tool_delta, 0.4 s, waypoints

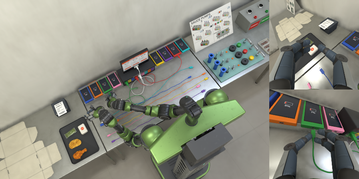R -382 1787 816, -25 50 83, 81 -36 46, 9, tips 0 -14 146, 12 18 146, -12 6 142. L -507 1607 578, -85 52 3, 20 28 94, 20, tips 0 20 145, 12 -18 147, -12 -17 146. Base. Camera 2608, -9 90 43, 100 10 0

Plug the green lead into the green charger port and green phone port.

R504500505501500500491t500514495i500500500m500474482 L500500500500500500499t500500500i500500500m500500500 B500500500
